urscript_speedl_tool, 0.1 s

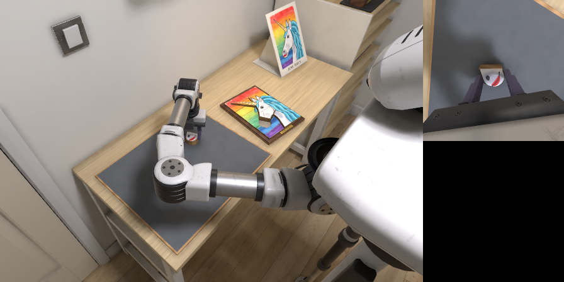R -75 801 749, 0 100 1, 100 0 -9, 48. Base. Camera 842, 0 74 67, 100 0 0

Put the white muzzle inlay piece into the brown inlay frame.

speedl(in_tool([0.002, 0.009, -0.085, 0.00, 0.00, 0.00]), a=5)
rq_move(168)
set_base([0.000, 0.000, 0.00])
